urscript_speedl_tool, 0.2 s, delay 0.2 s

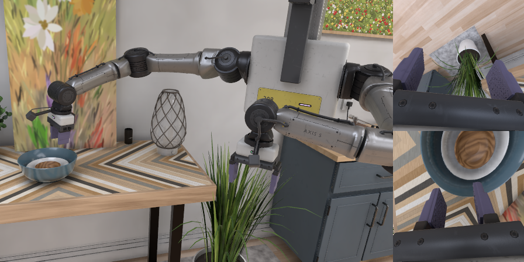R -469 440 1156, -12 99 8, -75 -15 65, 42. L 173 368 765, 0 100 0, -90 0 43, 94. Base. Camera 1367, 2 31 95, 100 -8 0

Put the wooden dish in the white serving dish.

speedl(in_tool([-0.106, -0.087, -0.057, -0.01, -0.02, -0.01]), a=5) # right
rq_move(1) # right
speedl(in_tool([0.000, 0.000, 0.000, 0.00, 0.00, 0.00]), a=5) # left
rq_move(0) # left
set_base([0.000, 0.000, 0.00])
